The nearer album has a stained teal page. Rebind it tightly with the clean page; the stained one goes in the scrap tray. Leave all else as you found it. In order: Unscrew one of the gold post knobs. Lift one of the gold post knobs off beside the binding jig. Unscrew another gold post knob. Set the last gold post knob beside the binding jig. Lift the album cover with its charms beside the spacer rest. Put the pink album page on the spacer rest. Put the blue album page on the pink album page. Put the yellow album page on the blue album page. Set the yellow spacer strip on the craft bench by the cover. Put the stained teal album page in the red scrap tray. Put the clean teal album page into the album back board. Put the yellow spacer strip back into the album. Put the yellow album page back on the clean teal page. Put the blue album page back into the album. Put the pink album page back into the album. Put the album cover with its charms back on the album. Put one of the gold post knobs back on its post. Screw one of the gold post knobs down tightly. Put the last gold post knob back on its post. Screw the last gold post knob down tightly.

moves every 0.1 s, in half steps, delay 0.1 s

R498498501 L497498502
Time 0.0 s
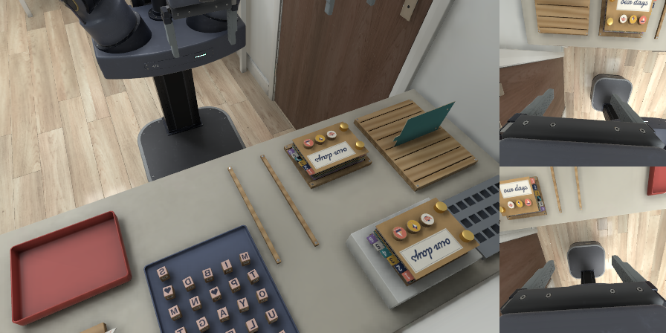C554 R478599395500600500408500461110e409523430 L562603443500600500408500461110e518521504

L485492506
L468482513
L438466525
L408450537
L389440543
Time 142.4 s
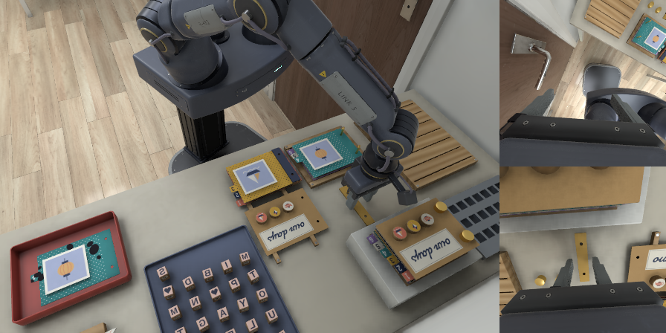C554 R564663341500600500410500456036e507557368 L575581468500600500430500428110e526522529

R500508500
R498516501
R497518499
R497512499
hold
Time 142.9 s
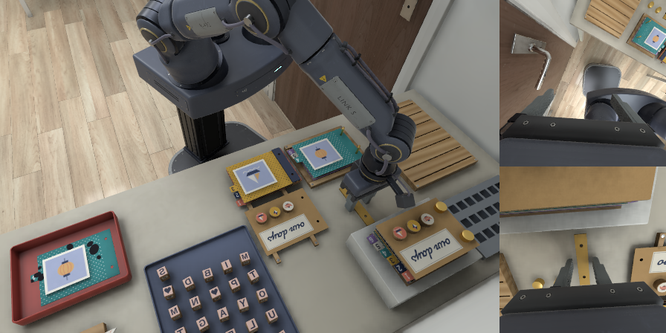C554 R564666341500600500410500456036e508559368 L576581468500600500430500428110e526522529

R498502501
hold
hold
R498500501500500500480
hold
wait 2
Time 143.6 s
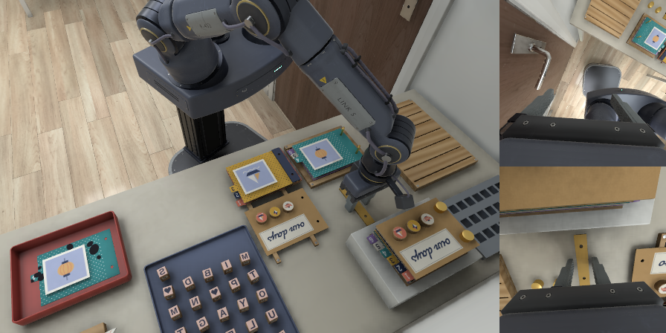C554 R564667341500600500410500456027e508559368 L575581468500600500430500428110e526522529

hold
R498500501500500500492
R498498501
R498496501
R498492501
R500488500
R498472501
R498450501
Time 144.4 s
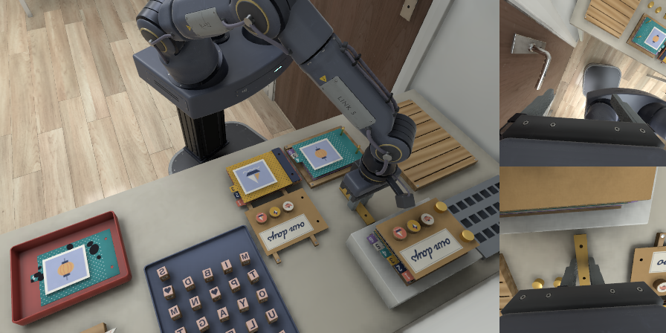C554 R564665341500600500410500456021e508559368 L576581468500600500430500428110e526522529

R500434509
R500434525
R502450554
R504472589500502500500e496462534
R504492610
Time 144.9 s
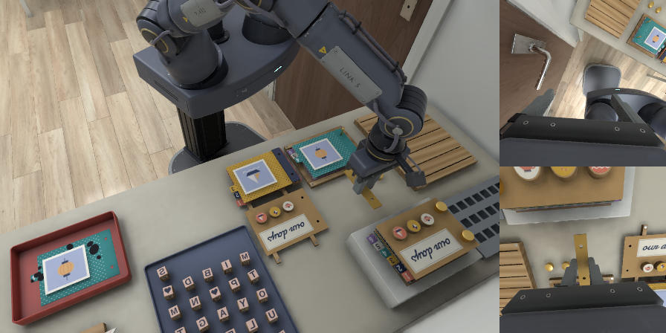C554 R565652346500600500410500456021e504550373 L575581468500600500430500428110e526522529

R504498605500502500500
R503500588
R501504556
R500504532
hold
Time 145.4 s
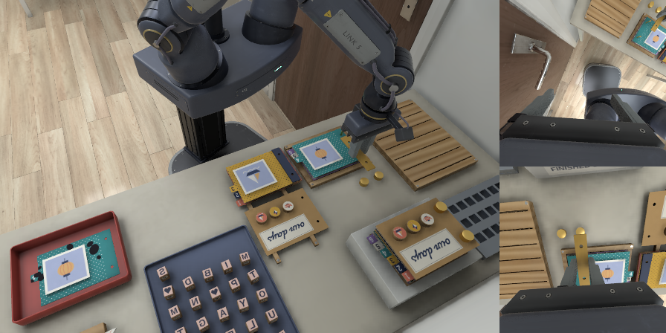C554 R566651369500600499410500457021e506543382 L576581468500600500430500428110e526522529

hold
hold
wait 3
R498498513
R499500528
R498498542
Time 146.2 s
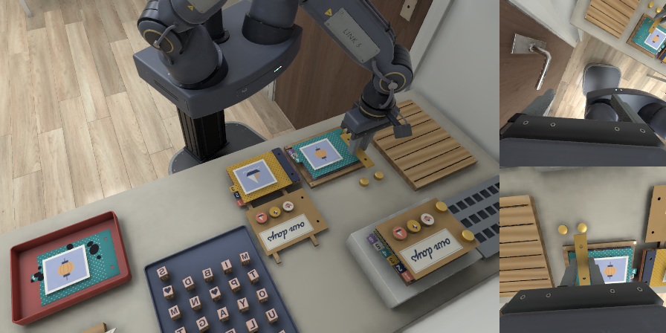C554 R566652371500600500410500457021e506543383 L576581468500600500430500428110e526522529

R497500548
R497500545
R498500538
R497502524
R498504513
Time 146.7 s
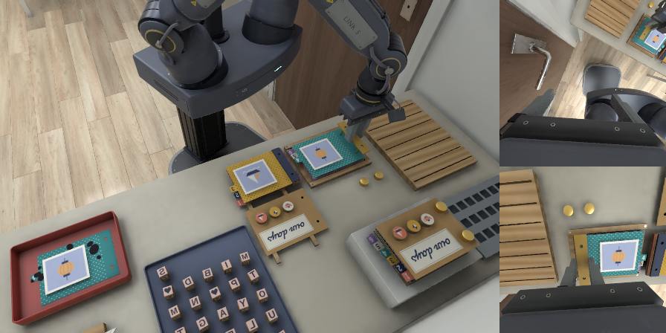C554 R566652382500600500410500457021e508541388 L576581468500600500430500428110e526522529

R497506506
R497506502
R497508499
R497508499
R498508501
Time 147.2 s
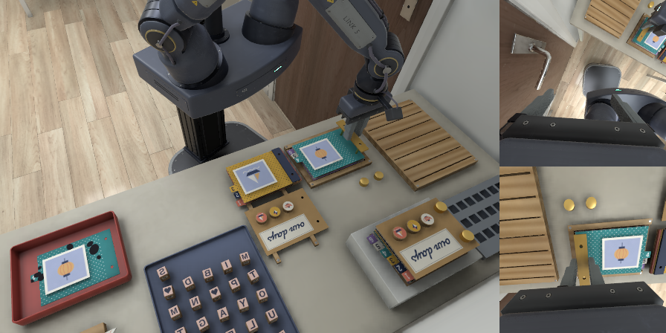C554 R566654384500600500410500457021e509542389 L576581468500600500430500428110e526522529

R498506501
R497506499
R499504498
R497504499
hold
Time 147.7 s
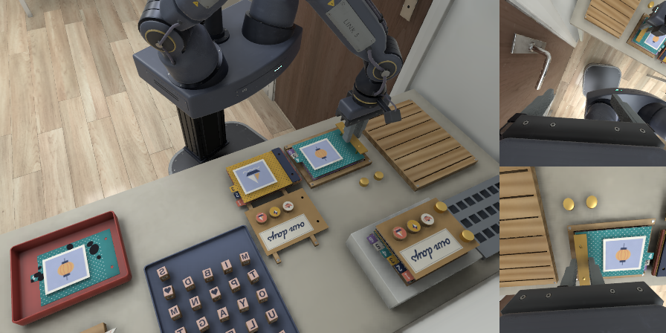C554 R566655384500600500410500457021e509542389 L576581468500600500430500428110e526522529

hold
R497500499
R497496499
hold
hold
R498502501
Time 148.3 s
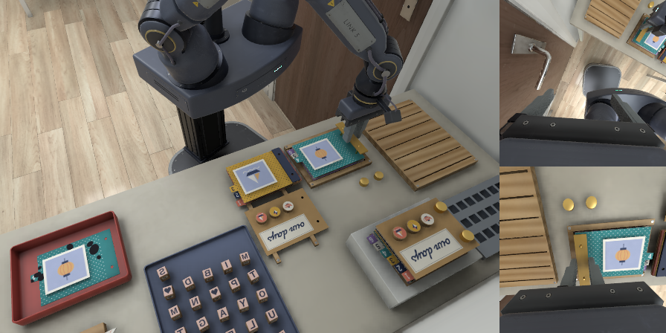C554 R566655384500600500410500457021e509542389 L576581468500600500430500428110e527522529

R498504501
hold
hold
hold
R498508501
R498516501
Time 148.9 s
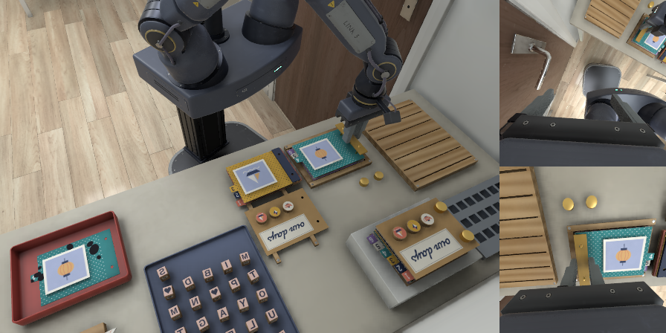C554 R566656384500600500410500457021e510542389 L576581468500600500430500428110e526522529

R497522499
R497520499
R498514501
R500508500
hold
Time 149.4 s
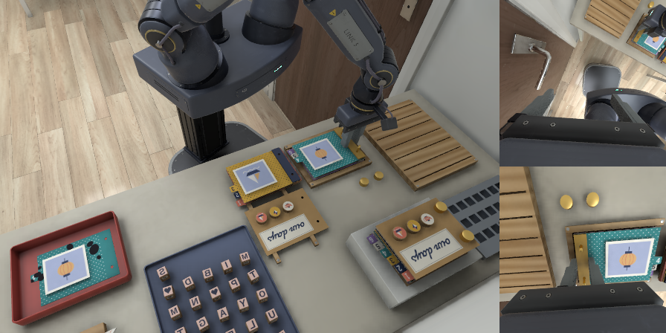C554 R566661384500600500410500457021e512545388 L576581468500600500430500428110e526522529

hold
hold
R498500501499500498515
hold
hold
hold
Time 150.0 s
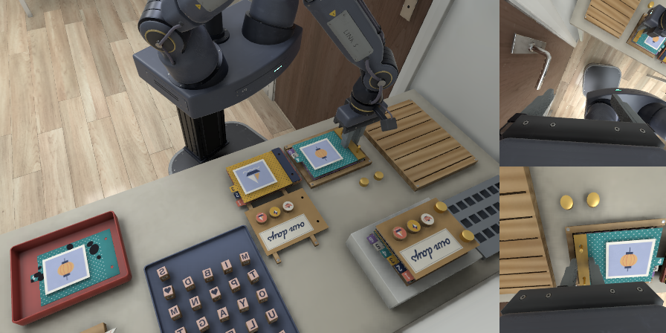C554 R566661384501600500410501457022e512545388 L576581468500600500430500428110e526522529

R496500500
hold
R496496500
R497490499
R498480501
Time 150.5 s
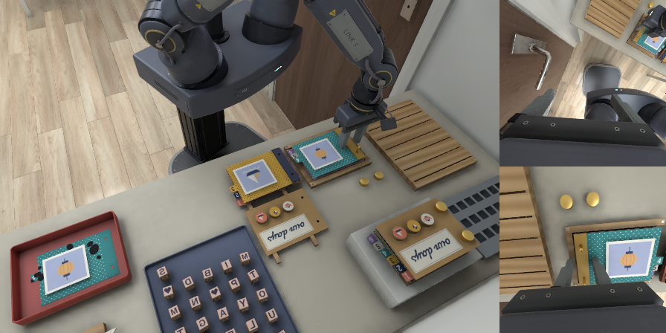C554 R566661384501600499410500457036e512545389 L576581468500600500430500428110e526522529

R498472501
R498474501
hold
hold
hold
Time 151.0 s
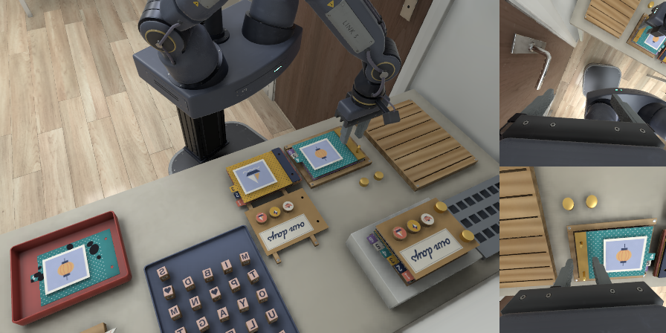C554 R566656384501600500410501457036e510542389 L576581468500600500430500428110e526522529

R494482497500500500540
R484468493500500500540
R459468479500500500540
R430480465500500500540
R405490452500500500539
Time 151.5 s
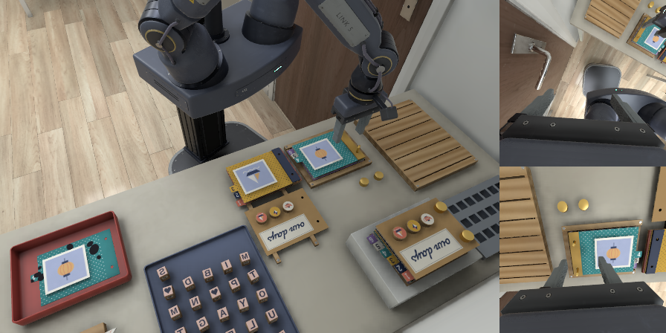C554 R561651381501600499410500457066e505539388 L576581468500600500430500428110e526522529

R392496446
R387498444
R383498441
R387498444501500502500
R386500442
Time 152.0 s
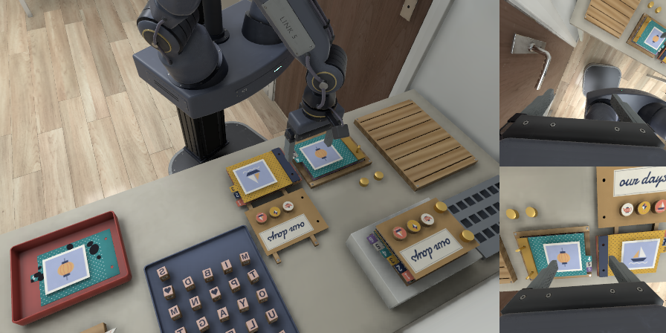C554 R533650367501600500410501457097e488531382 L576581468500600500430500428110e526522529

R392500446
R396502448
R415514458
R442528473
R469534485
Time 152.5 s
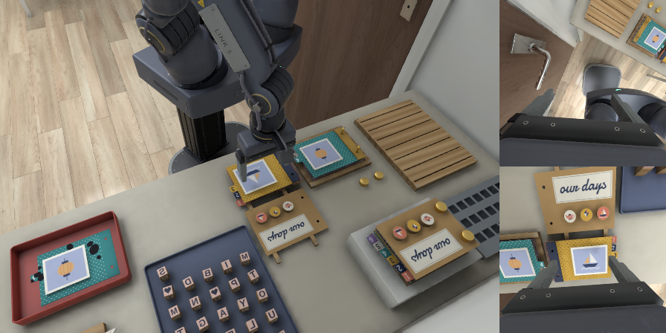C554 R509652354501600500410500457097e471528376 L575581468500600500430500428110e527522529

R488532495
R497518499
R498506501
hold
hold
R502508503
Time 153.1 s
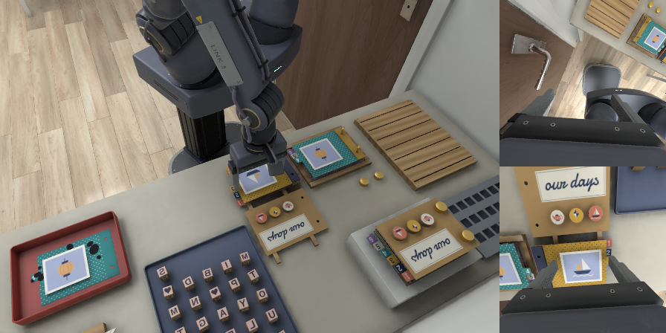C554 R506658353500600500410500457097e472531373 L575581468500600500430500428110e527522529

R505516504
R504518503
R500512500
hold
hold
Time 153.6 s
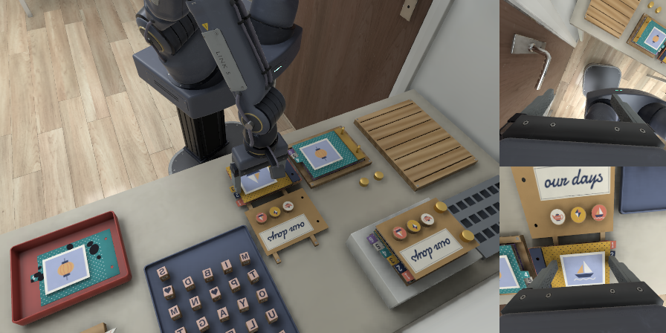C554 R507661353500600500410500457097e475533371 L575581468500600500430500428110e527522529

hold
R499498503500500500479
hold
hold
hold
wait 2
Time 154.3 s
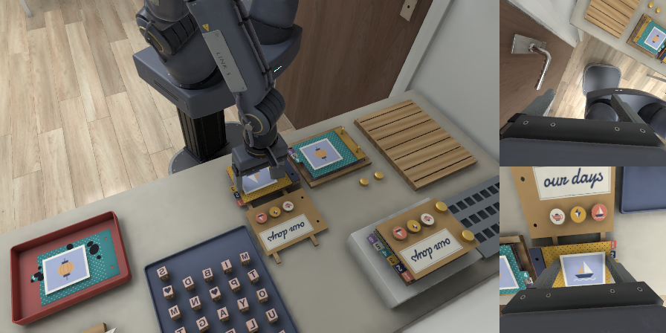C554 R507661353500600500410500457083e475533371 L575581468500600500430500428110e527522529

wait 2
R500496500500498500490
R500494500
R498492501
R499486503
R502466503
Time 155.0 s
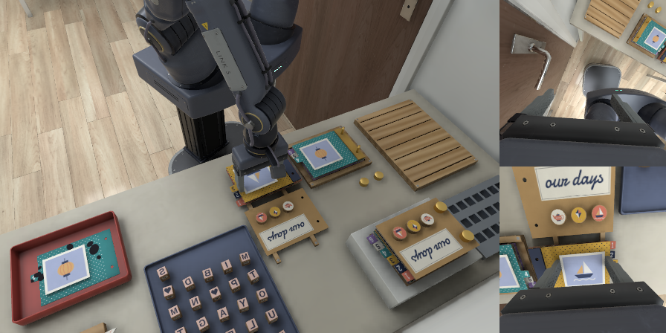C554 R507660353500600500410500456083e475533372 L575581468500600500430500428110e527522529

R510448506
R534450516
R566466528500502500500e516494516
R597484540
R618494549
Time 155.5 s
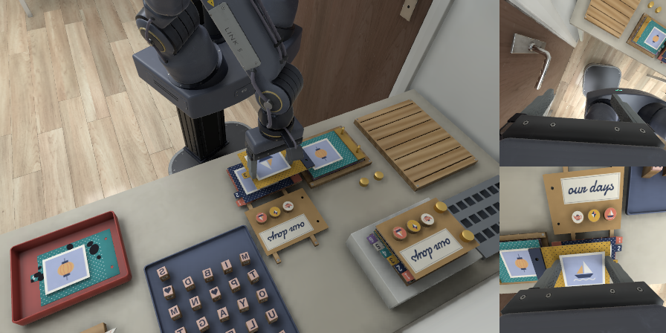C554 R516651357500600500410500457083e473529377 L575581468500600500430500428110e526522529

R614498549
R599498543
R569502530499502498500
R543504520
R518504508
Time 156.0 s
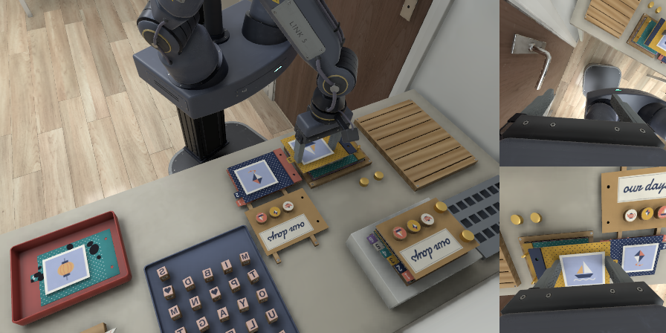C554 R541651367499600499409499458083e490533380 L576581468500600500430500428110e526522529

hold
hold
hold
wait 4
R507498505
R519498510
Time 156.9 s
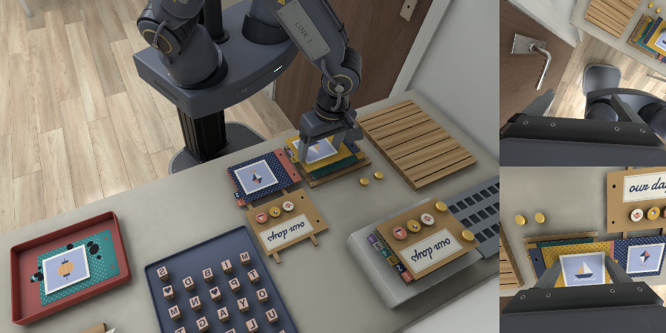C554 R543651368500600499409500458083e492534381 L576581468500600500430500428110e526522529

R527498515
R526500513
R517502511
R510504506
R501506502
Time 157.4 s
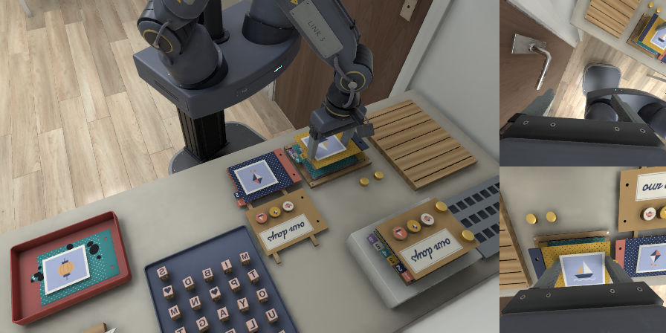C554 R549652371500600499409500458083e496536382 L576581468500600500430500428110e526522529

R498506501
R497508499
R497508499
R497508499
R498506501
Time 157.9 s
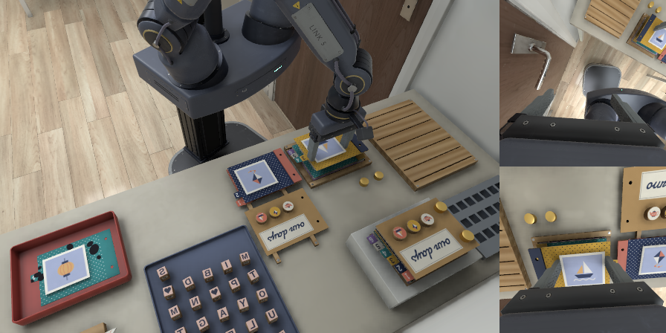C554 R549654371500600499409500458083e497537382 L576581468500600500430500428110e526522529

R498506501
R498504501
R498502501
hold
hold
hold
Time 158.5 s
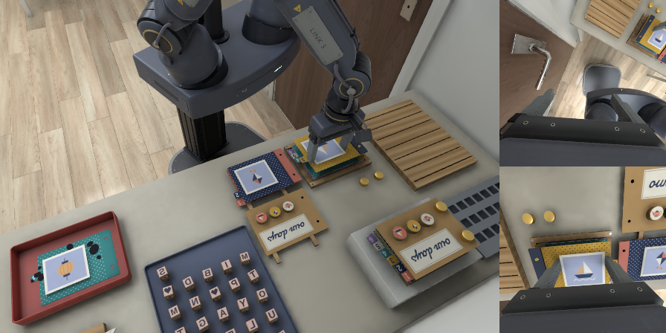C554 R549655371500600499409500458083e498537382 L576581468500600500430500428110e526522529

R498510501
R498520501
R498522501
R498514501
hold
hold
